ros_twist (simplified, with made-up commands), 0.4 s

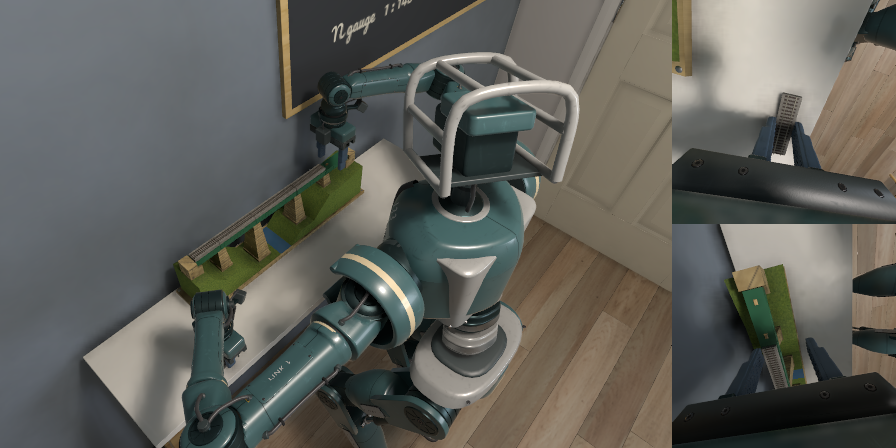R 439 -118 194, 1 0 -100, -100 -1 -1, 59. L 293 382 14, 0 0 -100, -100 -6 0, 23. Base. Camera -195 608 1034, 42 -51 -75, -74 -67 3

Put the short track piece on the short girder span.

right_twist: {linear: {x: -0.092, y: -0.207, z: 0.011}, angular: {x: 0.00, y: 0.00, z: 0.00}}
right_gripper: {position: 0.080}
left_twist: {linear: {x: 0.010, y: -0.057, z: 0.096}, angular: {x: 0.00, y: 0.00, z: 0.00}}
left_gripper: {position: 0.000}
cmd_vel: {linear: {x: 0.000, y: 0.000}, angular: {z: 0.000}}
